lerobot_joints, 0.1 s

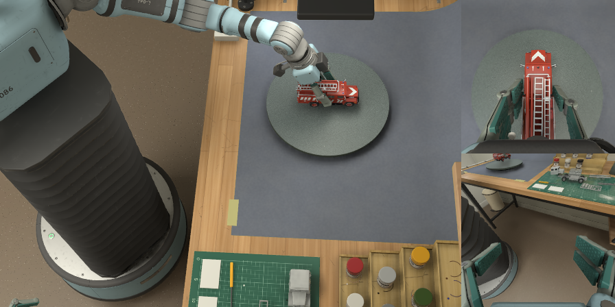R joints 18 39 61 91 -85 91, 418 -311 829, 28 76 -59, 92 -38 -5, 120. L joints 25 45 67 30 -75 26, 450 568 844, 32 28 -91, 66 -75 0, 54. Torso joints 349. Camera 1015 -141 2210, -39 27 -88, 69 72 -9
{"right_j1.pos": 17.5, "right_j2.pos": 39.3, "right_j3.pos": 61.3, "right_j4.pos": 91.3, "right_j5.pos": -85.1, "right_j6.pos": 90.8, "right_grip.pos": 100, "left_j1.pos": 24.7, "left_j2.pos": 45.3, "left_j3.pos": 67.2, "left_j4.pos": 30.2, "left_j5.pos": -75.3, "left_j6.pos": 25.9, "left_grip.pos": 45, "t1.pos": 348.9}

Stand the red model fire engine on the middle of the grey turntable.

{"right_j1.pos": 17.5, "right_j2.pos": 39.3, "right_j3.pos": 61.2, "right_j4.pos": 91.4, "right_j5.pos": -85.1, "right_j6.pos": 90.8, "right_grip.pos": 100, "left_j1.pos": 24.4, "left_j2.pos": 45.3, "left_j3.pos": 67.0, "left_j4.pos": 30.0, "left_j5.pos": -74.6, "left_j6.pos": 25.7, "left_grip.pos": 37, "t1.pos": 348.9}
